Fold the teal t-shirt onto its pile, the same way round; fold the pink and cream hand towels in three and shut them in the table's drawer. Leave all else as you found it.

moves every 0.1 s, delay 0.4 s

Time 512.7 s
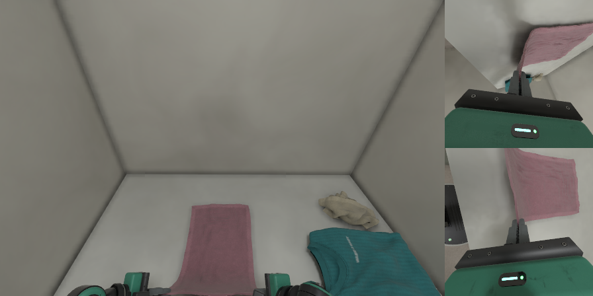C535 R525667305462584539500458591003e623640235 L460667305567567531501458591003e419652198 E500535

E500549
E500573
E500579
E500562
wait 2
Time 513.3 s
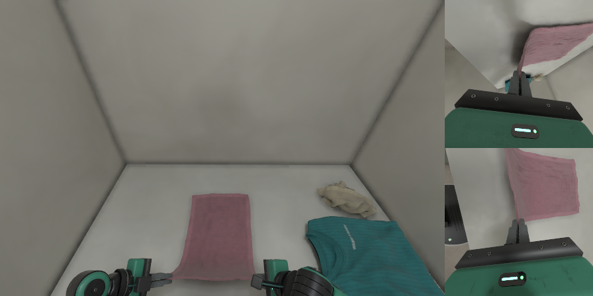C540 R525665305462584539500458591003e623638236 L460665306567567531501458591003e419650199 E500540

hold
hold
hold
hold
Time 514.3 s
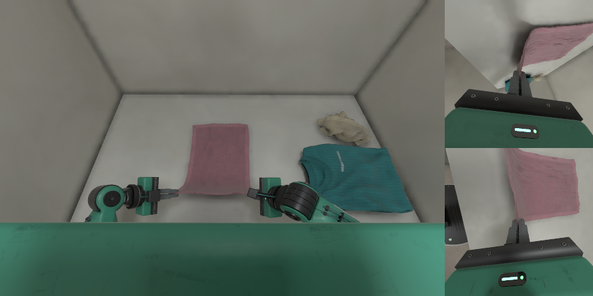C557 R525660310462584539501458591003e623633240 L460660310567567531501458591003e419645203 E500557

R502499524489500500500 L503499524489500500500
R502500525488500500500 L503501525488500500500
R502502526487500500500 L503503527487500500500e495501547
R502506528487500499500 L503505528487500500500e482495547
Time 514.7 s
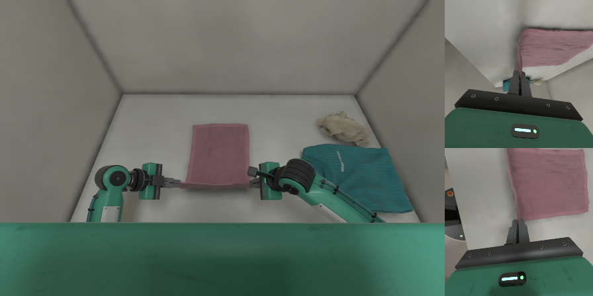C557 R526660319462589525501473596003e620634252 L461660319567571519501473596003e418650220 E500557

R501508529488500499500 L503507528487500500500e476491546
R501508527488500500500 L502509527488500500500e482490543
R502509526487500500500 L502510526488500500500e486489542
R502511525488500500500 L502511525488499500500e494490539
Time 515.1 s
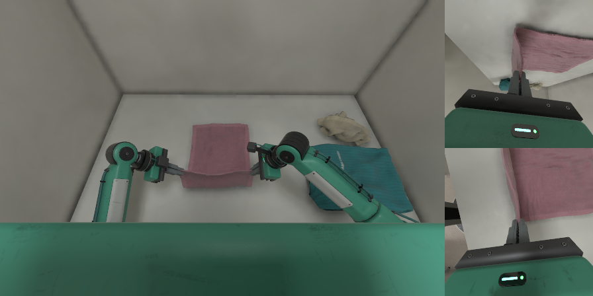C557 R527660330462592508501491600003e614634266 L463660331567574506501491600003e417652240 E500557

R502513525489500500500 L502513525489499500500
R502516524490500500500 L503515524490500500500
R502517523490500500500 L503517522490500501500
R502517520490500499500 L502518520490500501500
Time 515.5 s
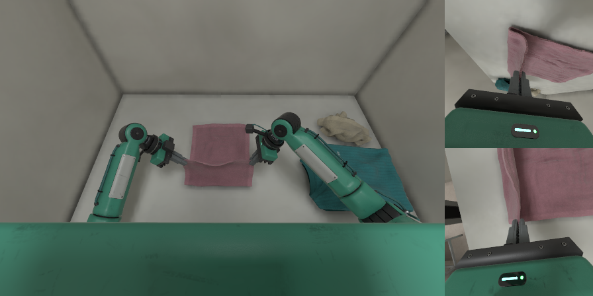C557 R528664343462592490500511599003e607633278 L464665343567574491502511599003e409648259 E500557

R501517518490500499500 L501517518490500500500
R500517515491500500500 L502516515491500500500
R501516513493501500500 L501516513493500501500
R501515511494501500500 L501515511494500501500
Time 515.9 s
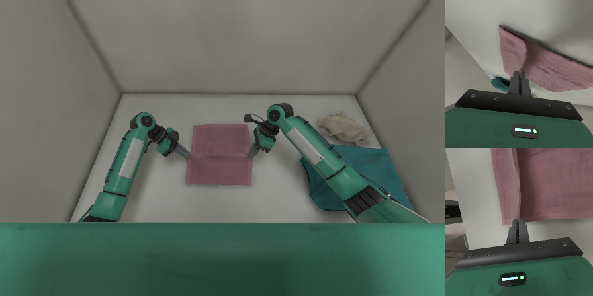C557 R528671354462589475500527596003e599632289 L465672354567571479501527596003e412644274 E500557

R501515510494500500500 L501515510493499500500
R500515508494500499500 L501516508493499500500
R500515507494500499500 L500515506494500500500
R500509503 L500508503
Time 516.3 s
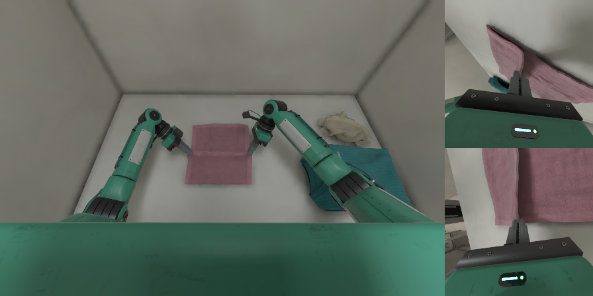C557 R529679361462585463500540591003e591629297 L466679361567568469501540592003e416640285 E500557

R500502499499500500500 L500501500499500500500
R501498498
hold
hold
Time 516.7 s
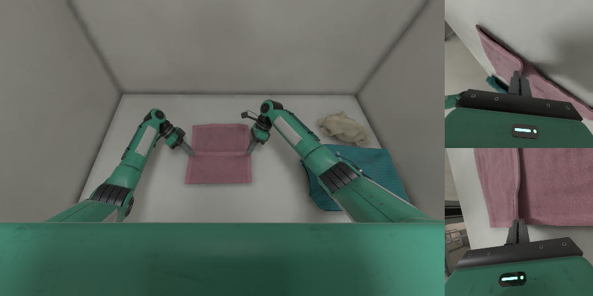C557 R529686365462581455500549587003e583626304 L466687365567564463501549587003e420636293 E500557

hold
L500500500
R500499500 L500500501
L500499500
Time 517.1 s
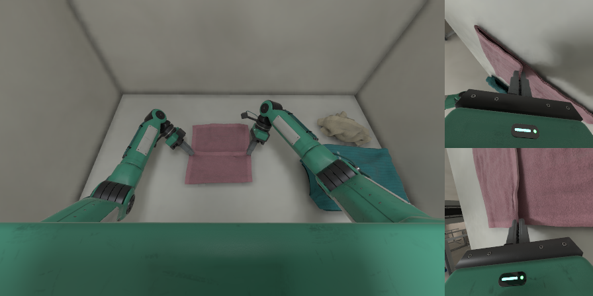C557 R529687365462580454500550587003e583626304 L467687366567564462501550587003e420636294 E500557

hold
hold
R500499499500500500510 L500499499500500500510
R500499499500500500507 L500499499500500500507
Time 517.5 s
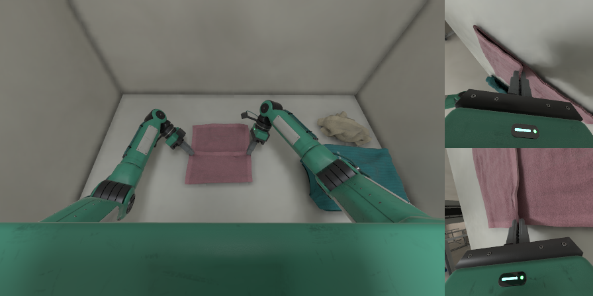C557 R529687365462580454500550587003e582626304 L466688366567564462501550587003e421635295 E500557

hold
R500499499500500500497
hold
R500499499500500500505
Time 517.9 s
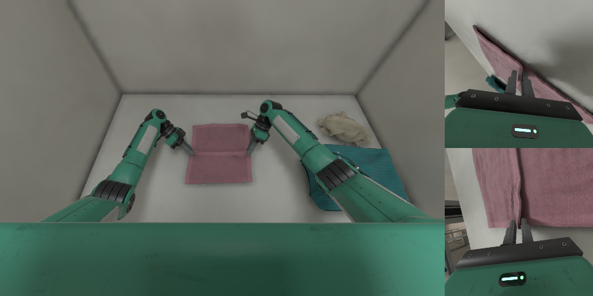C557 R529687366462580454500550587013e582626304 L466688366567564462501550587013e421635295 E500557

hold
R500499499500500500497
hold
hold
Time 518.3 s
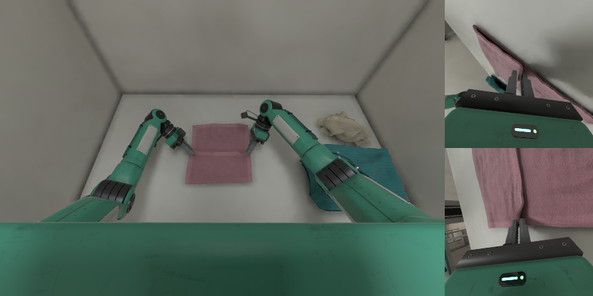C557 R529687366462580454500550587008e582626304 L466687366567564462501550587010e421635295 E500557

R501499498500500500505
hold
R500499499
hold
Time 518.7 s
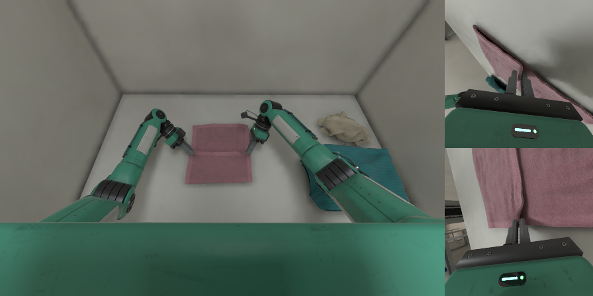C557 R529687366462580454500550587005e582626305 L466687366567564462501550587010e421635295 E500557

R500498499500500500509 L500499500500500500509
R500498500 L500498500
R500498501500500500510 L500497501500500500513
R500497501 L500497501
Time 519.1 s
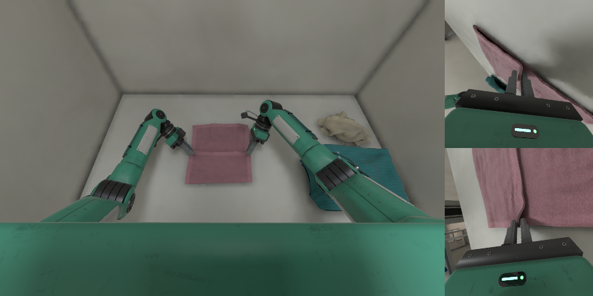C557 R529687366462580454500550587010e582626305 L466687366567564462501550587010e421635295 E500557

R502495502 L498495502
R504491504 L493493503
R507486506 L488489506
R509482509 L483486507
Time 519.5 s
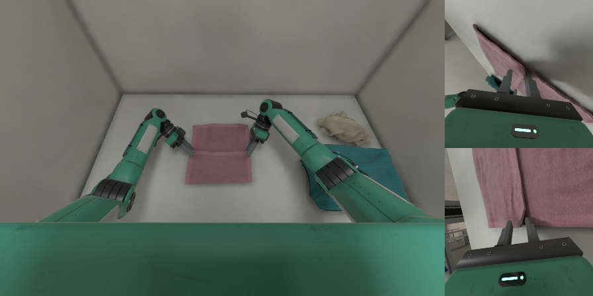C557 R529687366462580454500550586029e582625305 L466687367567564462501550586028e421635295 E500557

R510479512 L483483509
R508480512 L486483510
R505482513502499499500 L490485511502501503500
R503485514506499496500 L495488512505502508500
